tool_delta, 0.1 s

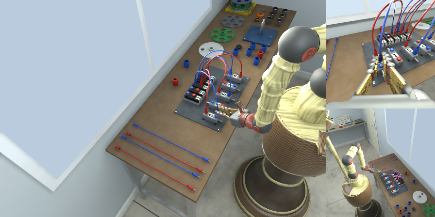R 184 1052 794, -53 50 69, 79 1 61, 12. Base. Camera 2012, -9 78 62, 99 11 0

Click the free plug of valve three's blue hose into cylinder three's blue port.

R497500501500500500488 B500500500
